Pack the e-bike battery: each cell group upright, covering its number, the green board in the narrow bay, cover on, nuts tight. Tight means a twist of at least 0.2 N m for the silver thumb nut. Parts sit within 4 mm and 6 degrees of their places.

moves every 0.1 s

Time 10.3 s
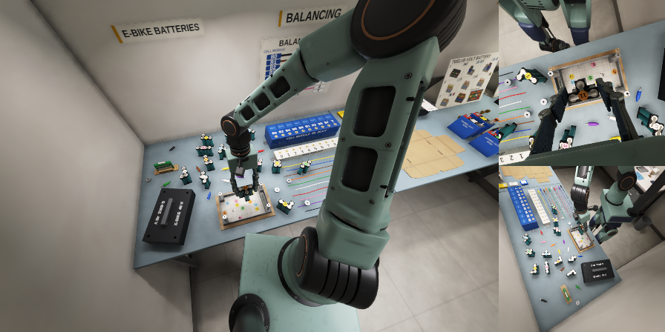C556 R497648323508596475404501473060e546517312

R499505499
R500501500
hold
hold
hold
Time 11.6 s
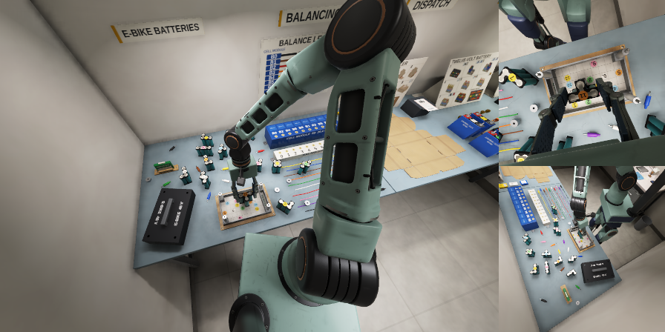C556 R497662322507596474404499472060e543524321

R500515500
R500514500
R500511500
R500507501
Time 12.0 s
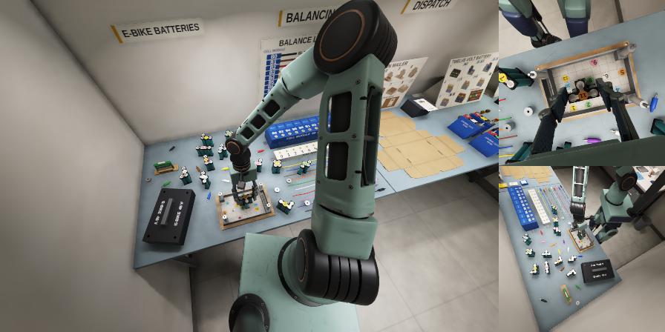C556 R497668322507596474404499472060e541528325

hold
R500500500
hold
hold
R500500500500500500510
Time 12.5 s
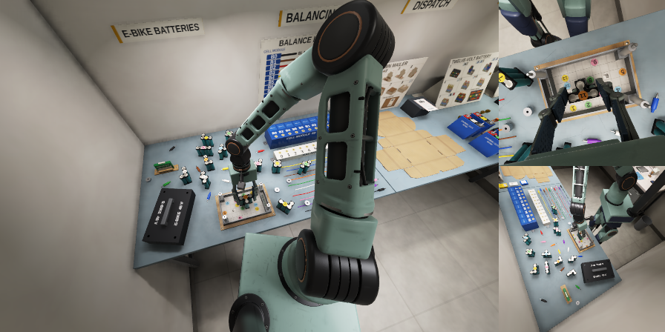C556 R497668322507596474404499472060e540529325

R500500500500500500506
hold
hold
hold
hold
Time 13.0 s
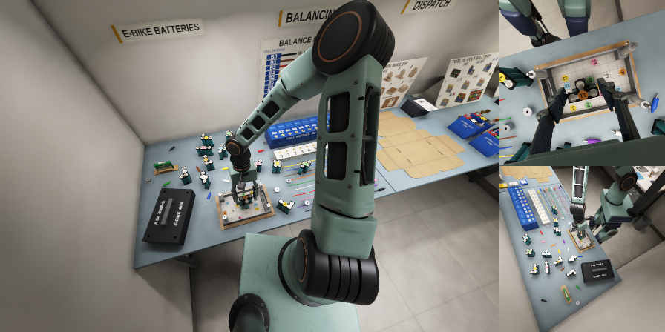C556 R497668322507596474404499472066e540529325

R500492500
R500483500
R499474502500501500500
R497469509501502500488
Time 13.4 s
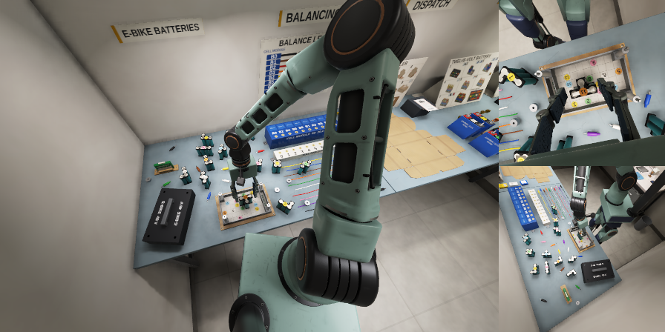C556 R497660323507597475404500473066e543525321

R493475525502504500500
R488485542503506501500
R485494556503508501500
R484499561504509501500
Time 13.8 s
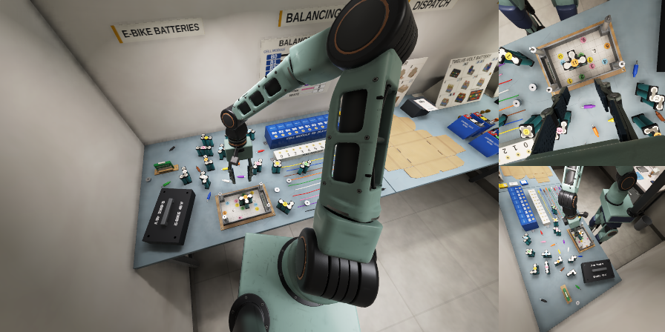C556 R492654339504598478402500481054e544525321

R482502562506510501500
R483502561506510500500
R482501563507510500500
R482501562507511500500
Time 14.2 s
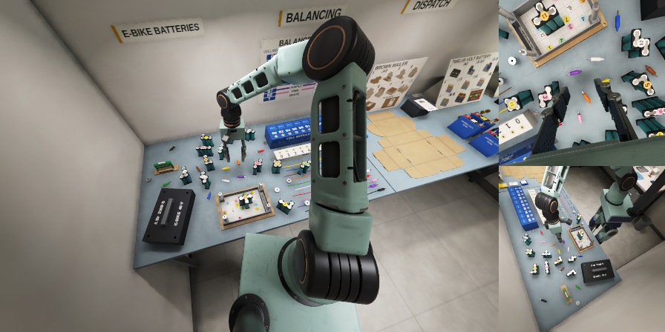C556 R485654366501599485400500496054e538534329

R483501562507511500500
R483501562507510500500
R483501562507509500500
R483501560506508499500
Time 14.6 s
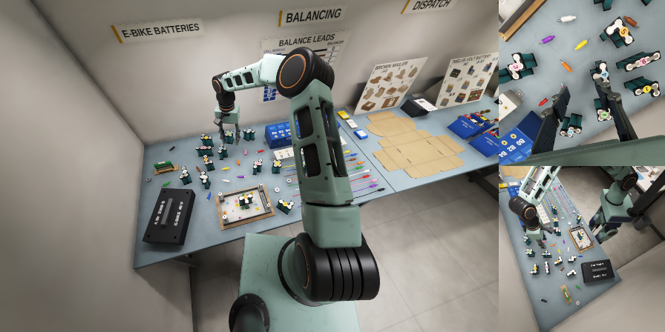C556 R478655393499600494401500511054e529547337

R485502553505507499500
R487505546505506500500
R491510534
R493515524502502500500
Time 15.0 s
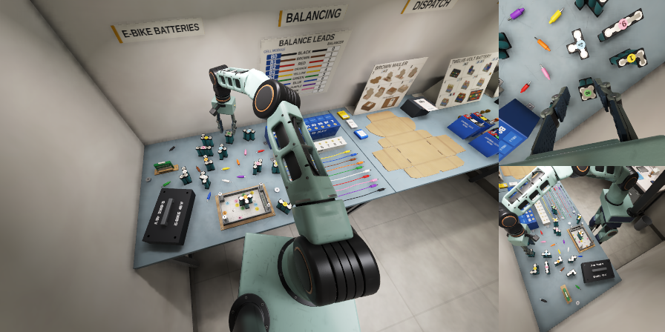C556 R472657413499600498402500520054e517565341

R496516513502501499500
R498513505
R500506502
R500503500
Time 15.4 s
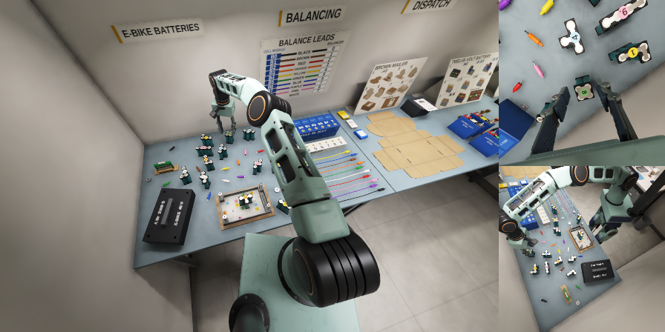C556 R471662416500600500402500521054e513573342

hold
hold
hold
R500504501
R500508502
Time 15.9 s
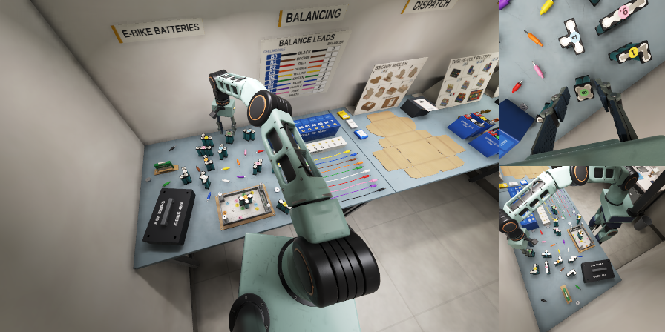C556 R471663416500600500402500521054e513573342

R500513502
R500515501
R500513500
R500508500
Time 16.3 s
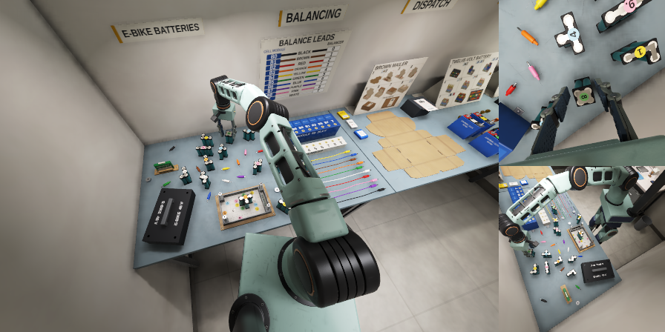C556 R471669417500600500402500520054e512577342

hold
hold
R500500500500500500474
hold
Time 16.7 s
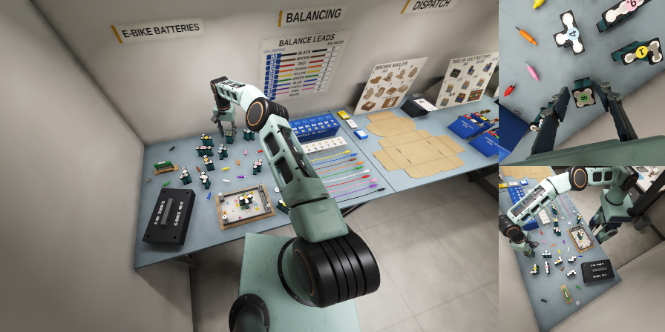C556 R471669417500600500402500520054e512577342

hold
hold
hold
hold
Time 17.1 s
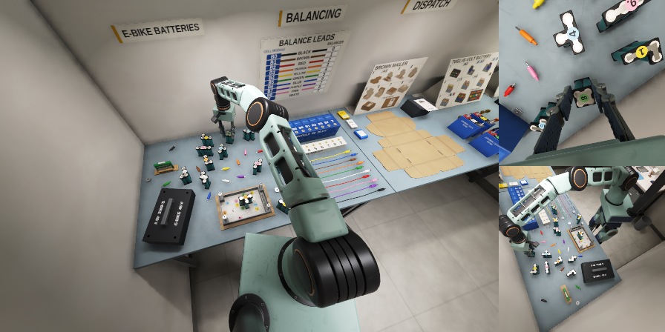C556 R471669417500600500402500520039e512577342

hold
hold
R500493500
R500484500
R500470501
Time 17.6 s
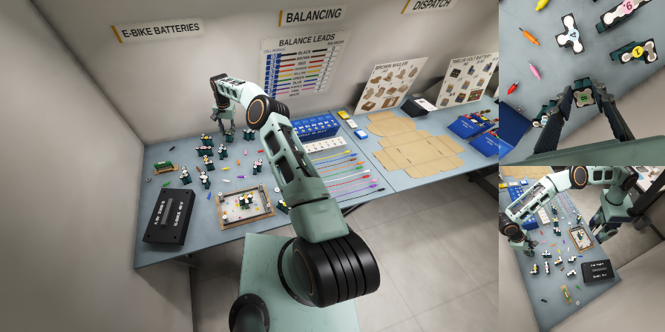C556 R471665417500600500402500520039e512575342

R500460500
R500457498
R501460494
R503469482500503500500
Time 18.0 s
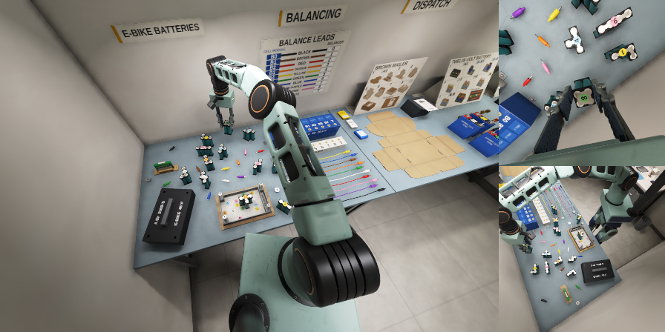C556 R472647415500600500402500521039e514565340

R505479468500507501500
R508489454499511501500
R509496445499514500500
R510500440499517500500
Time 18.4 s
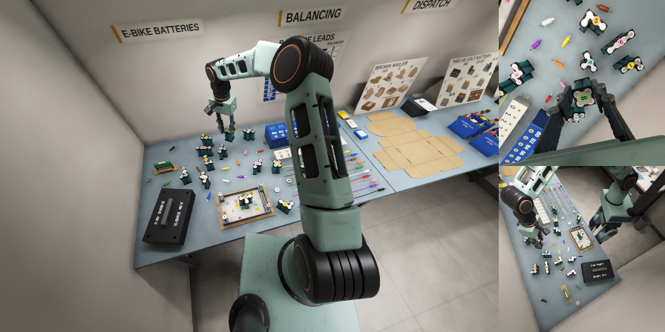C556 R475644394499600501408499539039e525541333

R510500438499519500500
R510499438498521500500
R510500438498522499500
R510500439498522499500
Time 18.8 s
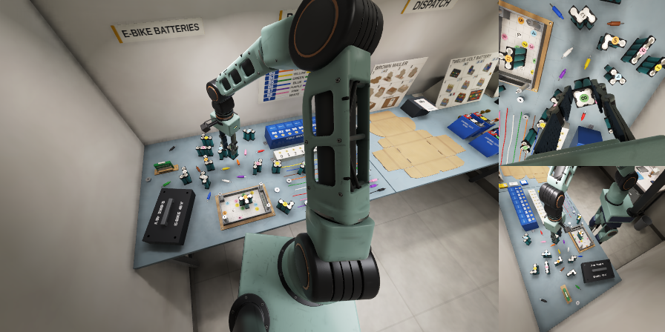C556 R479644367499600501425499566039e529522319

R509500438499522500500
R509500439499522500500
R509500438499521500500
R509500439499519500500
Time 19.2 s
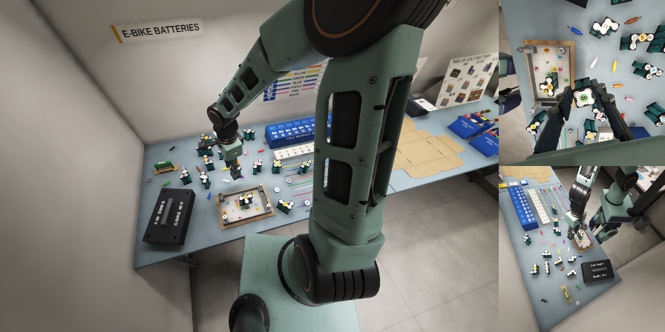C556 R483644340499600501450498587039e528510302

R510500440498518499500
R509500447498515499500
R507501455499512500500
R505503466499508500500
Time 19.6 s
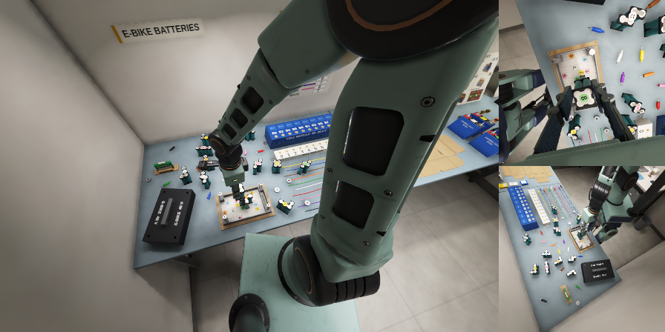C556 R487644321499600501468499595039e527503287

R503506476499504500500
R502509485499502500500
R501510492
R500507497
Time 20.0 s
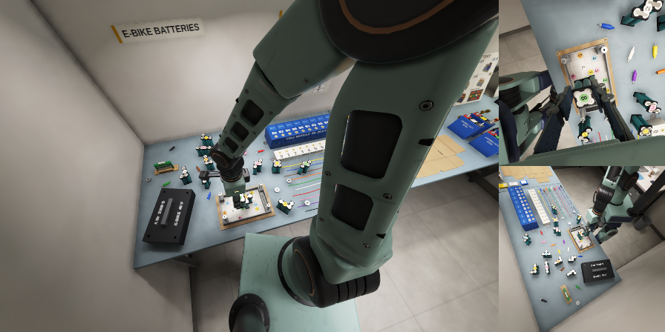C556 R488648313499600500473500596039e525502286

hold
hold
hold
hold
R499504499500500499500
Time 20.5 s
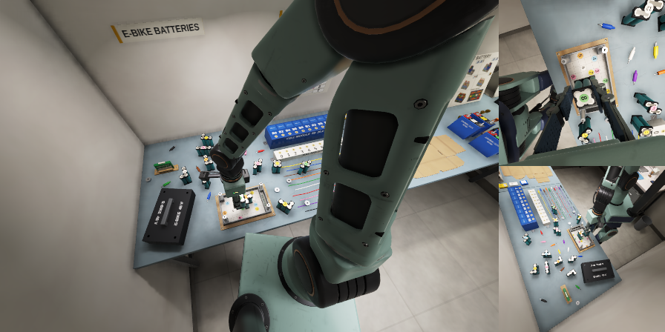C556 R488648313499600500473500596039e525503287

R499509499
R499513500500500499500
R499515500
R500519500
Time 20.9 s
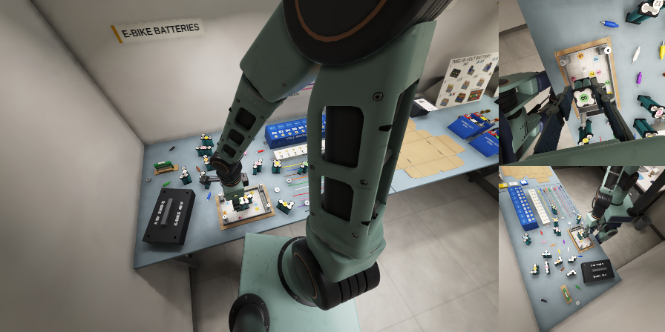C556 R487655313500600500473500596039e521505292

R500521500
R500520500
R500517501
R501515501
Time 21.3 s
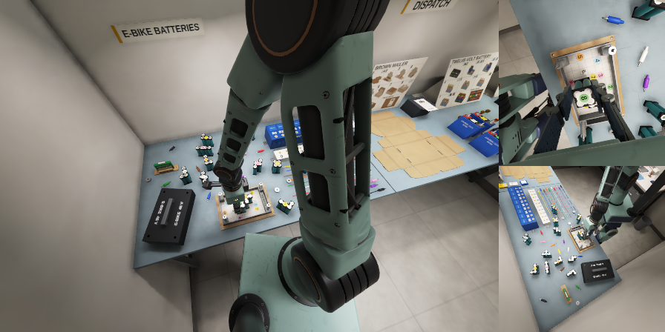C556 R487663313500600500473500596039e514510298

R501514501
R500511500
R500507500
R500503500
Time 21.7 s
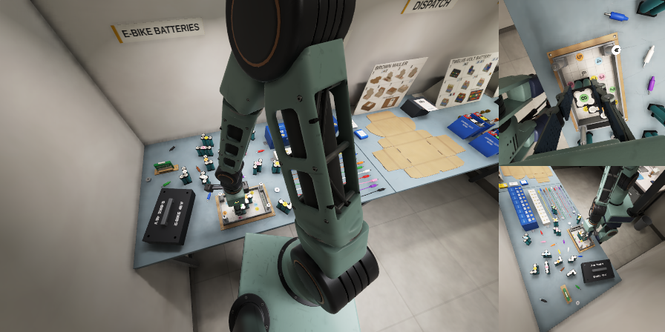C556 R488668313500600500473500596039e509514301

hold
hold
R500500500500500500510
R500500500500500500506
hold
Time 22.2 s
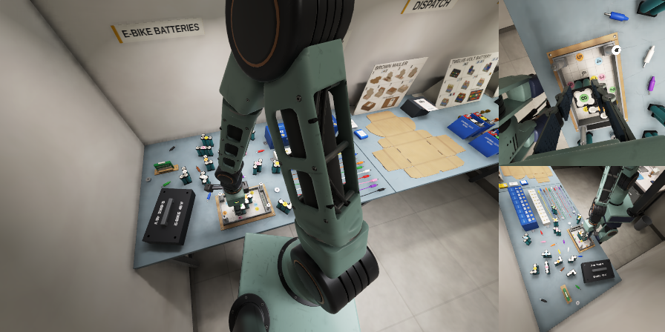C556 R487668313500600500473500596046e509514301

hold
hold
hold
R500493500
R500485501
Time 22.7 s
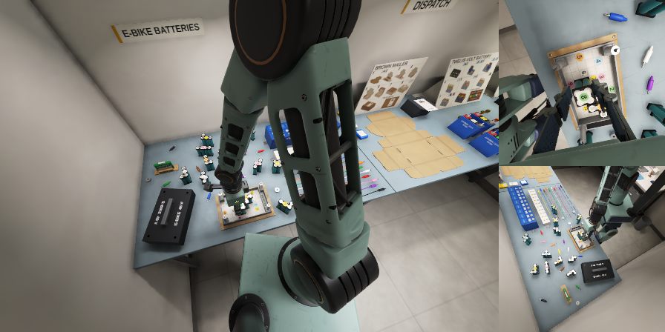C556 R488667313500600500473500596046e510513301

R501476502500501500500
R502471506500502500488
R504475521500505500500
R506484537499508500500
